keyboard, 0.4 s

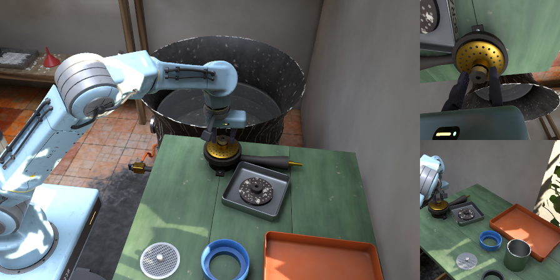R 18 664 741, 0 100 -1, -100 0 6, 38. Camera 759, 0 67 74, 100 0 0

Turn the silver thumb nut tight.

> d5 s12 q44
